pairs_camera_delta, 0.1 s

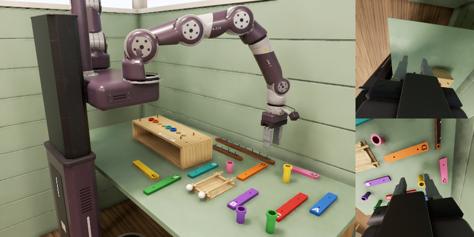R 360 93 1028, 0 95 31, 81 -18 56, 48. L -463 -155 1448, 0 96 30, 80 -18 57, 37. Base. Camera 1298, 0 -95 -30

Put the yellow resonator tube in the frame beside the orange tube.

R: position x=+39 y=+17 z=-26 rotation rx=-0.3 ry=+0.2 rz=-0.4 | L: position x=+0 y=+0 z=+0 | base forward=+0 left=+0 turn_left=+0.0
